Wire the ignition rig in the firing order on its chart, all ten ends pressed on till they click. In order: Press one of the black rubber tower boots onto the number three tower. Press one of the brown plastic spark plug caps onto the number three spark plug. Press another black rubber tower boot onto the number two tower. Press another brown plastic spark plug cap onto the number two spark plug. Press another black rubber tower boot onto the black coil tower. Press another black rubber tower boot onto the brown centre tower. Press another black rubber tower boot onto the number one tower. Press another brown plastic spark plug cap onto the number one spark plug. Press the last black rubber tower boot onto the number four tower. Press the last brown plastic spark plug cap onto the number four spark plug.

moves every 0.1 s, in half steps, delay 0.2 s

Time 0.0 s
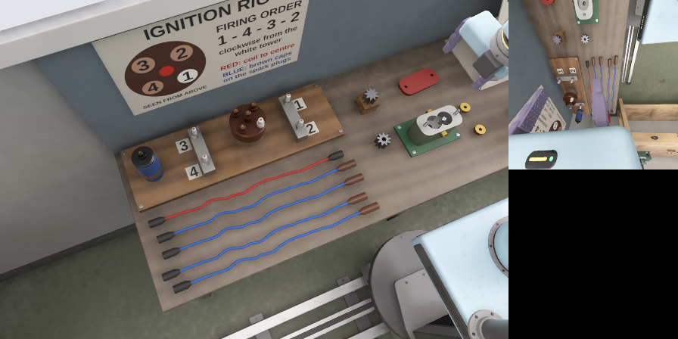C570 R599641345502600507549505413072e660582290

hold
B500502500
B500507500
B500513500
B500521500
B500527500
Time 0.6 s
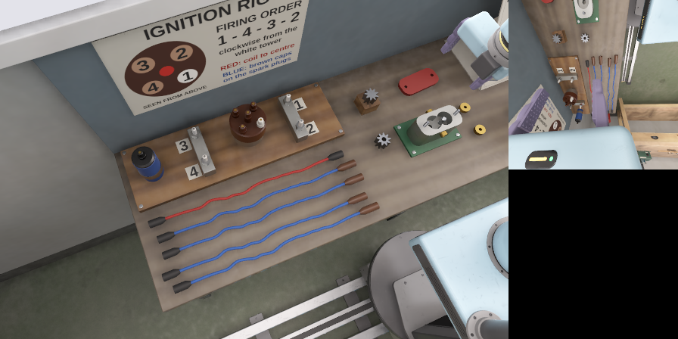C570 R597641344502600507549505413072e659582289

B500534500
B500540500
B500545500
B500550501
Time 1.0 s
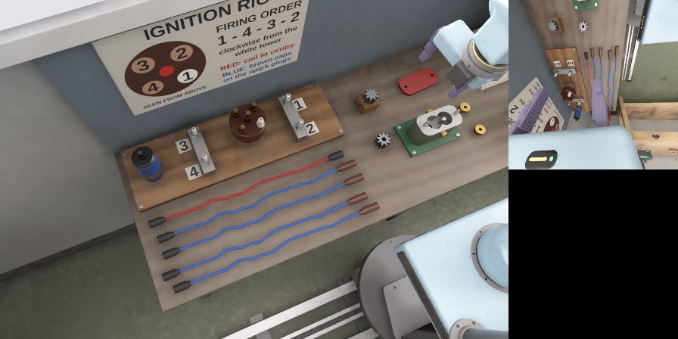C570 R585641339502600507549505413072e649582285

B500555501
B500559500
B500562500
B500565500
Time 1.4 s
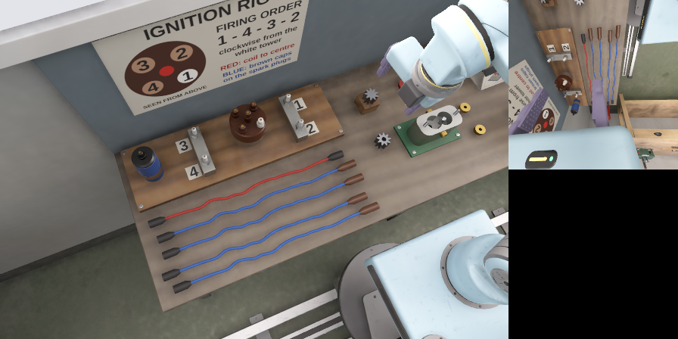C570 R564641331502600507550505413072e629582277

B500568501
B500569501
B500570500
B500570500
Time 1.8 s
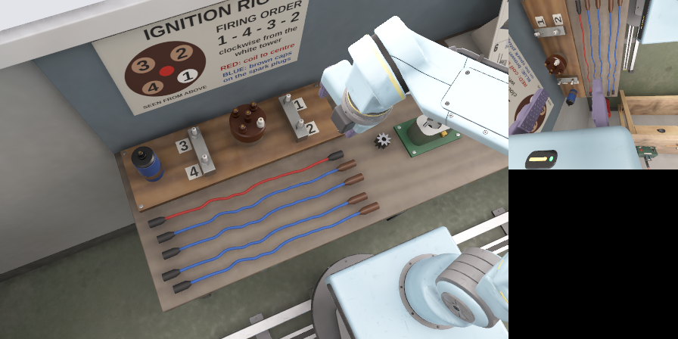C570 R537641319502600507550505413072e603582266

B501570500
B501569501
B500566501
B500564500
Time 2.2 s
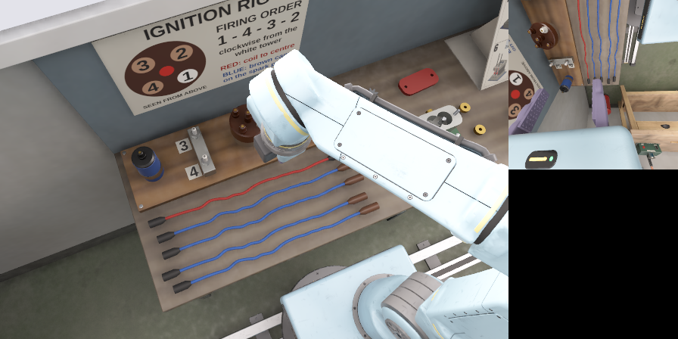C570 R509641308502600507550505413072e574582255

B500562500
B500558500
B500553500
B500548500
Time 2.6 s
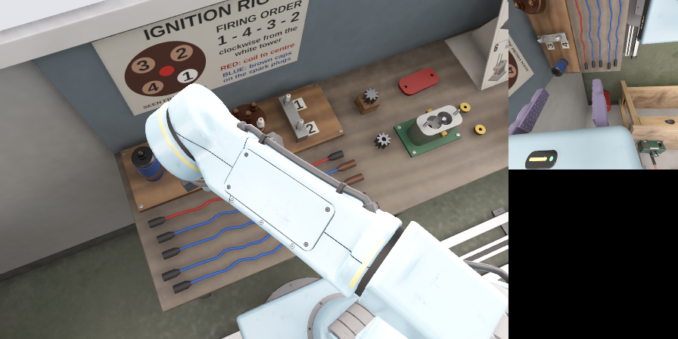C570 R483641297502600507550505413072e548582244

B501544501
B501538501
B500531500
B500525500
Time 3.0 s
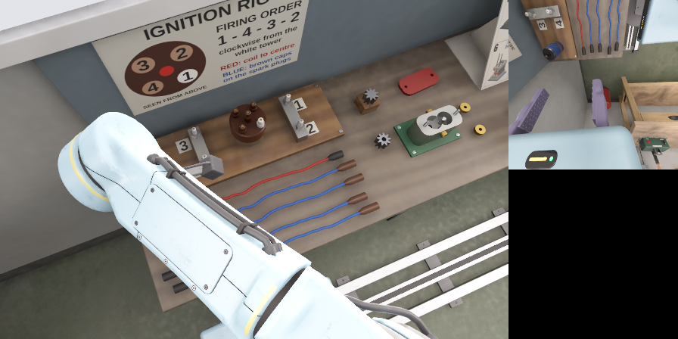C570 R464641290502600507550505414072e528582236

B500518500
B500512500
hold
hold
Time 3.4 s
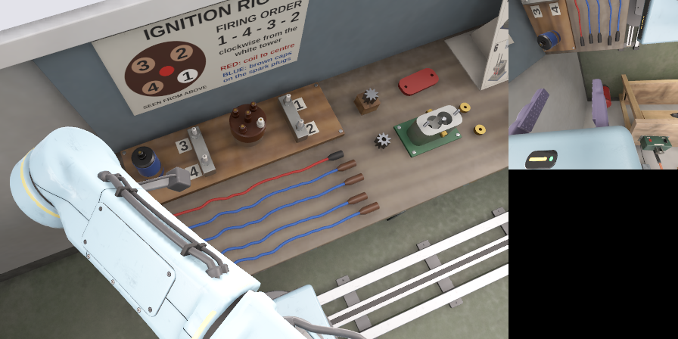C570 R455641286502600507550505414072e518582231

hold
hold
hold
hold
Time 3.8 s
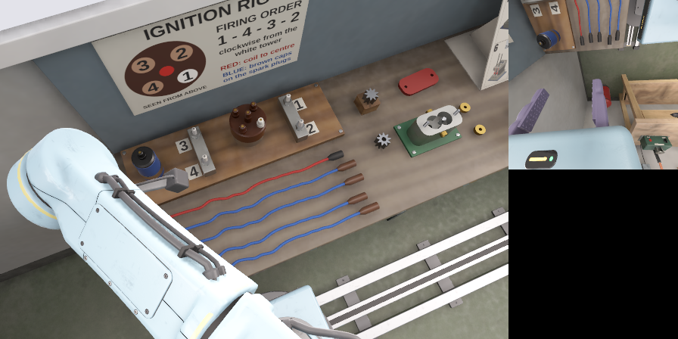C570 R455641286502600507550505414072e517582231

R500500500500502500500
R500502500498506501500
R500504500497512502500
R500508500495518503500
R502508499493522505500
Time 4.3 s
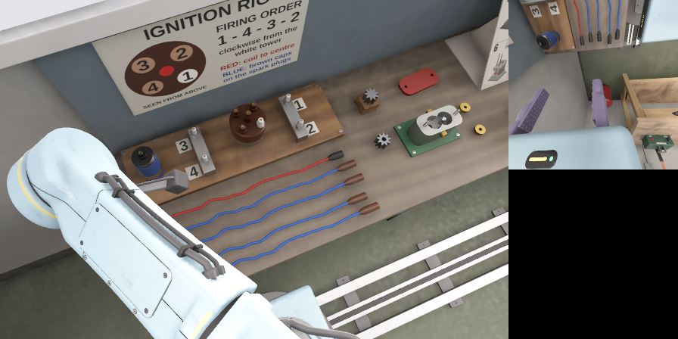C570 R455641286502600506547505412072e517582231

R502510499493526505500
R502510499492532506500
R500512500489538505500
R501512502487542506500
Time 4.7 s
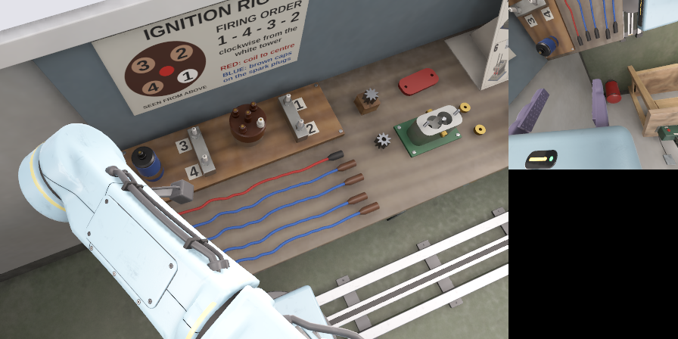C570 R455643285499600502531502405072e516582231

R501514502486546505500
R500514500485548506500
R500514500485552506500
R500514500483556504500
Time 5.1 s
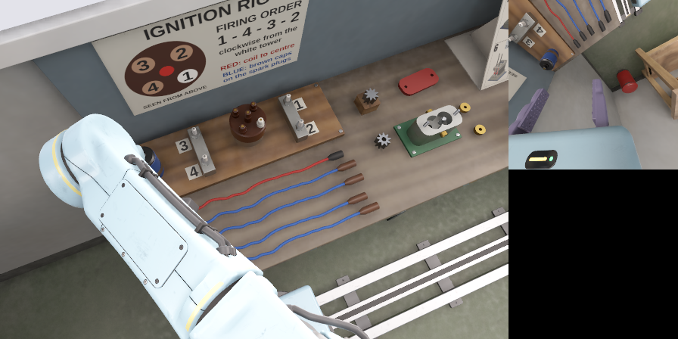C570 R455646285494600493498493400072e516582233

R498514501481558504500
R498512504478560503500
R499512506477562501500
R499512506477564501500
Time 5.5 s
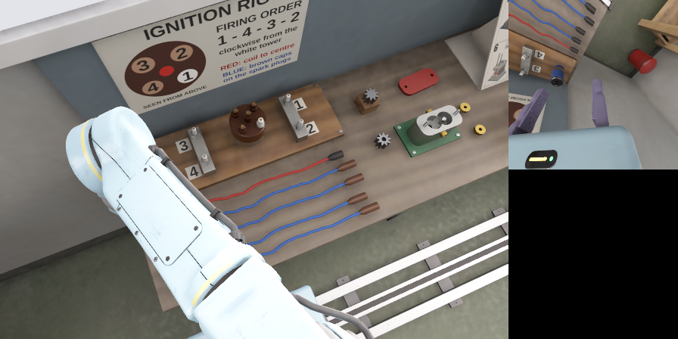C570 R455649286486598483458479412072e516582235

R499512506474566501500
R499510506473566499500
R498508508473566499500
R497508509470566499500
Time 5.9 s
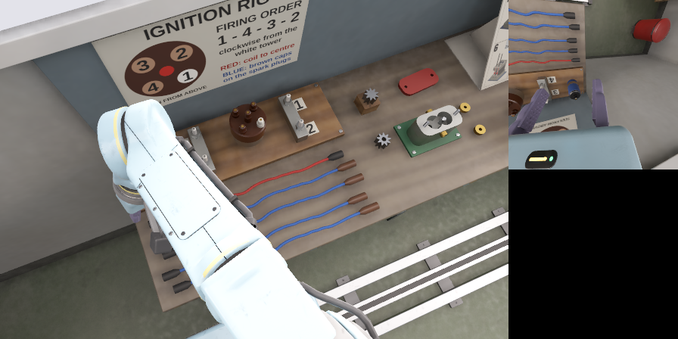C570 R455651287475593475422465448072e515582237

R498506511470564499500
R497506514469562497500
R499506513467562498500
R500506514467560498500
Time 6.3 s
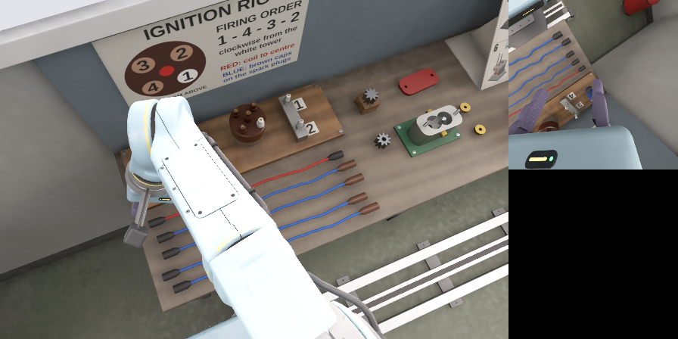C570 R454653289462588470408460499072e515582239

R500504514469556497500
R499502516469552497500
R500502514469548497500
R501502516472546498500
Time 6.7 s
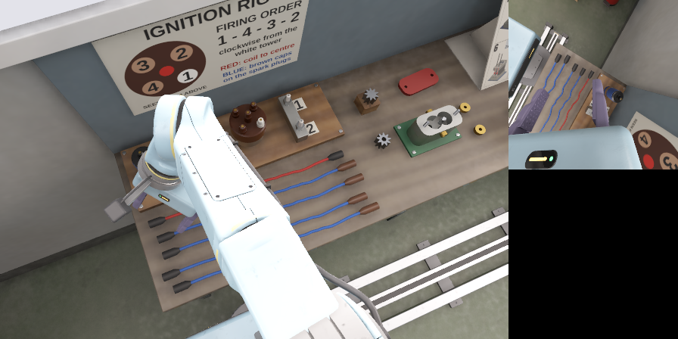C570 R454654292451581469418468547072e515583241

R500502514473542499500
R502502513474538498500
R502502513477534499500
R501500512480530499500
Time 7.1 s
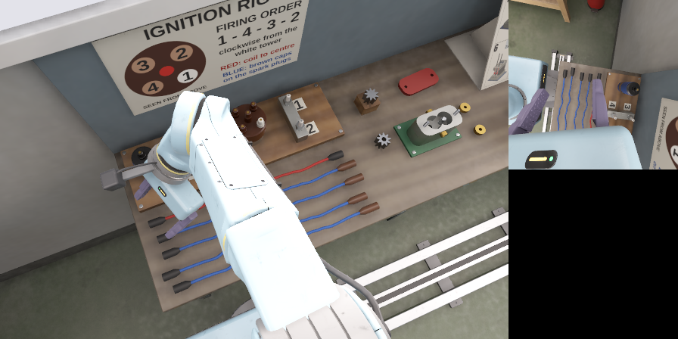C570 R454654295442576470438483577072e515583242

R502500511483526500500
R504500509486520500500
R502500506488514501500
R501502504493510500500
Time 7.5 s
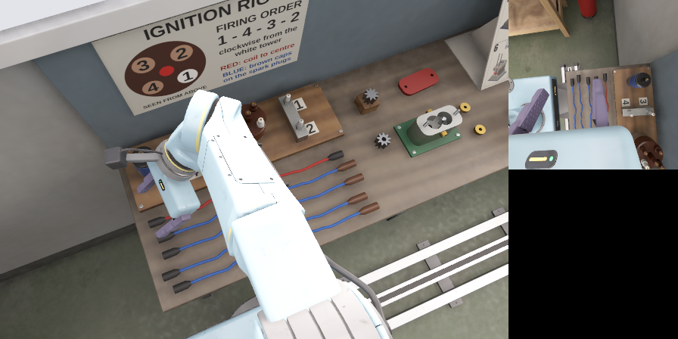C570 R454654298436572473456495590072e515583243

R499502503497506499500
hold
hold
hold
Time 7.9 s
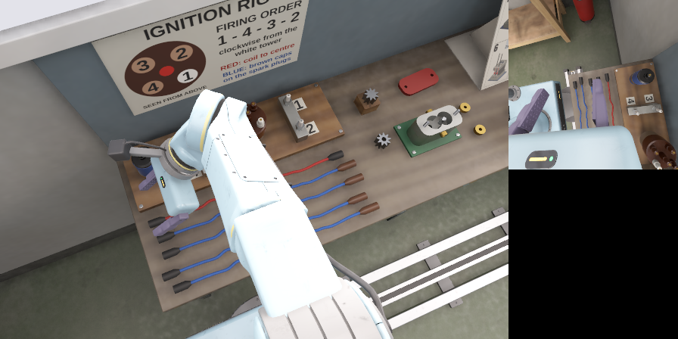C570 R454655299435571474462500593072e515583244

hold
R500508500e504508502
R500518500e504518502
R500526500e503528501
R499532498e502534499
R500540500e500540500
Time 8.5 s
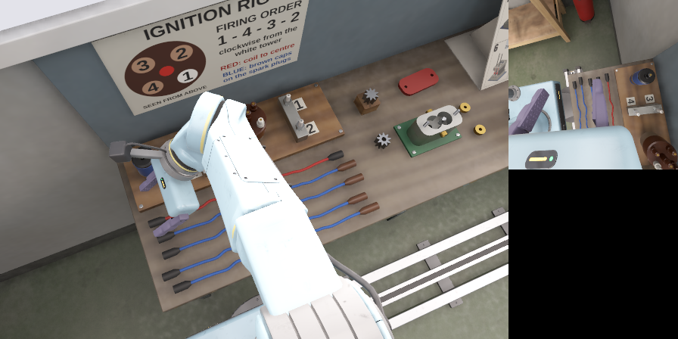C570 R454657299435571474462500593072e515585244

R500548500e498544504
R500554500e498544504
R503546501e499542503
R503542501e500542500
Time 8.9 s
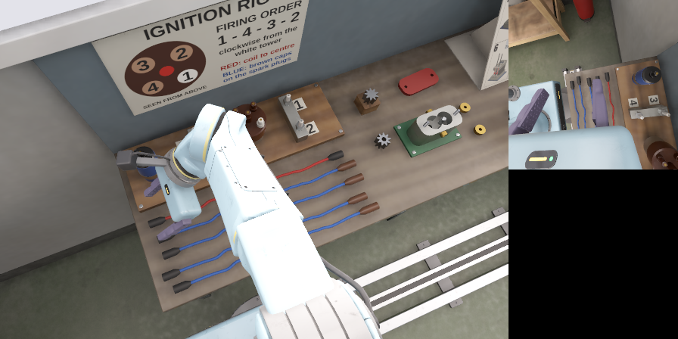C570 R454665298435571473462500592072e515593244

R500538500e500540500
R500542500e498542501
R500542500e498542501
R500540500e500542500
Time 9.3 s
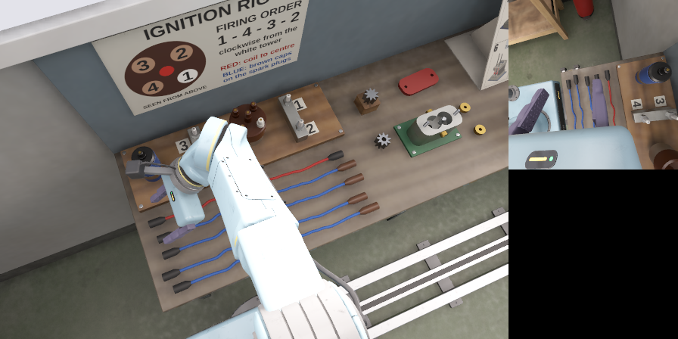C570 R454675299435571473462500593072e515602245

R499542498e501542502
R500540500e500542500
R500542500e498542501
R500540500e500542500
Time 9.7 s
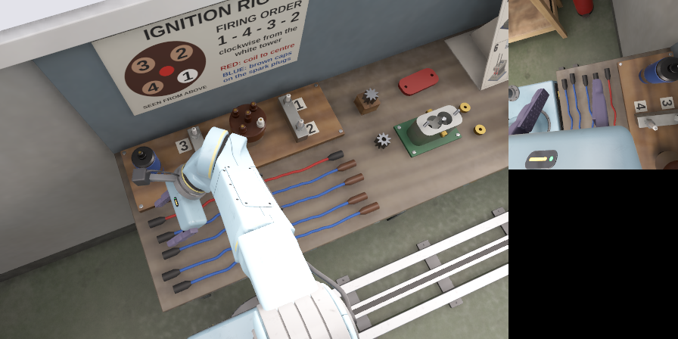C570 R454684298435571473462500592072e515611245

R500538500e500540500
R500540500e500540500
R500540500e500540500
R500538500e500540500
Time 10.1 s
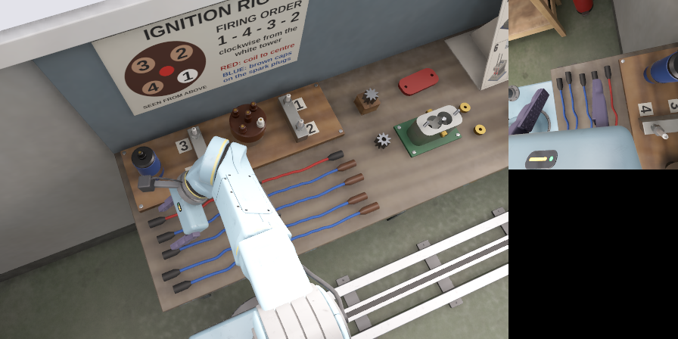C570 R454693299435571473462500593072e515620245

R500540500e500542500
R500540500e500542500
R500542500e501542502
R500540500e500540500
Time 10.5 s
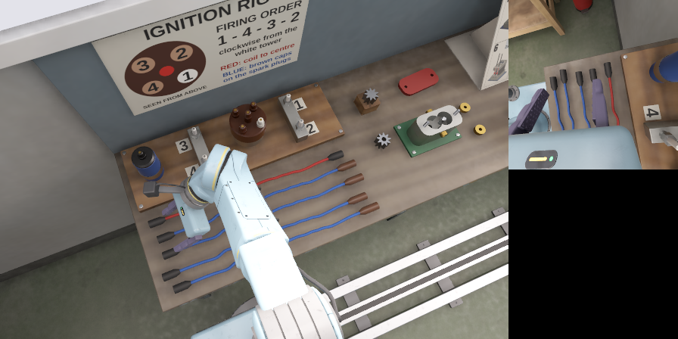C570 R454702299435571473462500593072e515629245

R500540500e498540501
R500540500e500540500
R500540500e500540500
R500538500e500540500
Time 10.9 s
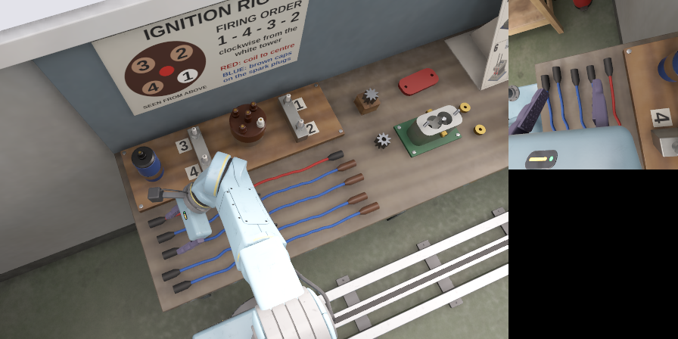C570 R454711299435571473462500593072e515638245

R500538500e500540500
R500532500e501540497
R500524500e502534496
R500514500e501522497
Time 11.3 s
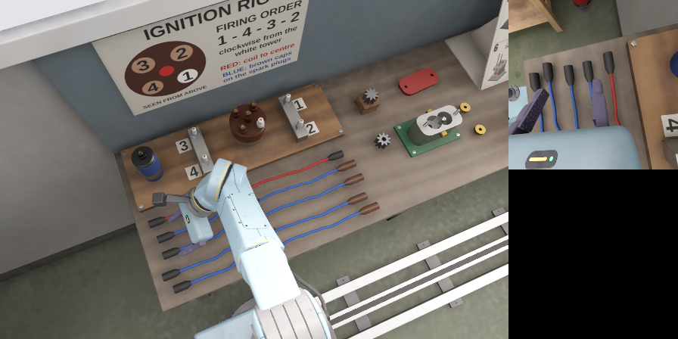C570 R454719299435571473462500593072e515647245

R500506500
hold
hold
hold
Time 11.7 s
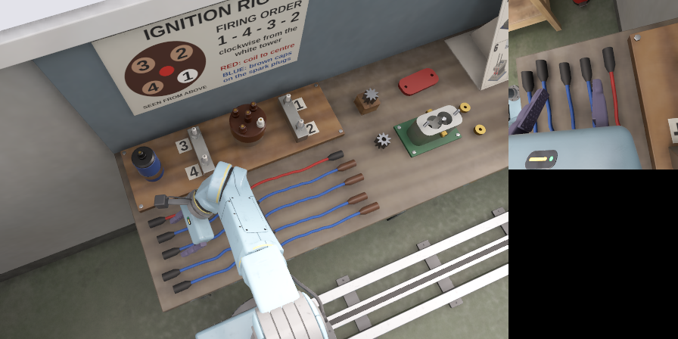C570 R454723299435571474462500593072e515652244

R500502500500500500460
R500502500500500500460
R500502500500500500460
R500500500500500500464
R500500500
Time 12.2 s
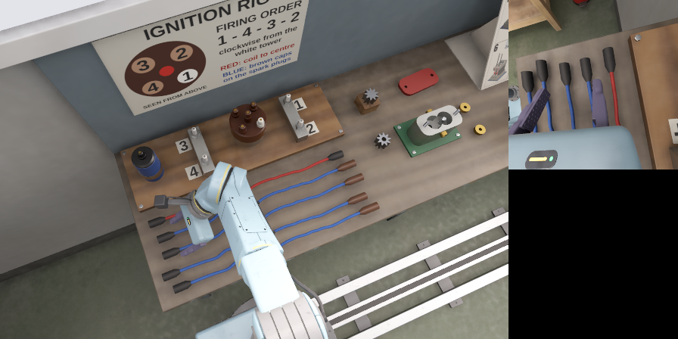C570 R454723299435571474462500593066e515651244

hold
R499502498
R491512497
R482522495
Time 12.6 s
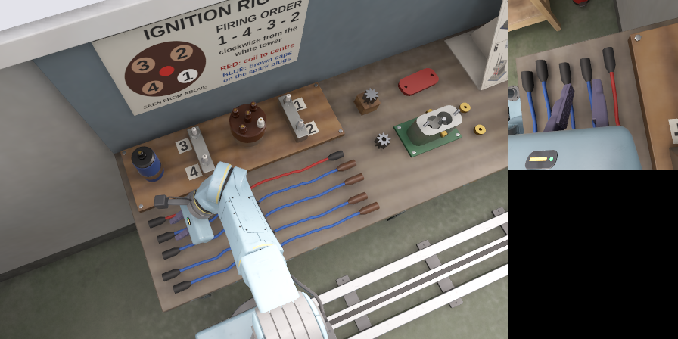C570 R454723299435571474462500593030e515651244

R478530493497498499500
R476532490
R477532491500500500500
R483524492
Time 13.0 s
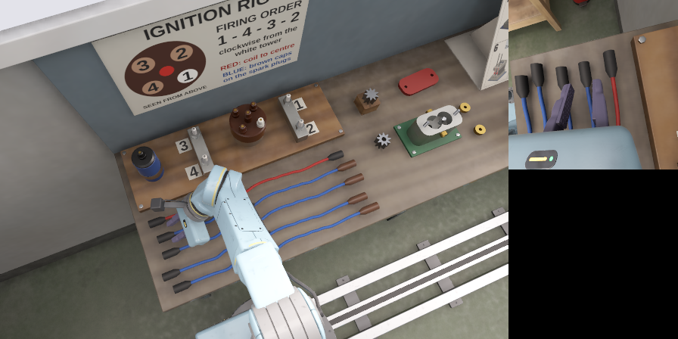C570 R451727297435571473462500592030e514652246

R488518496
R492512498
R496506498
hold
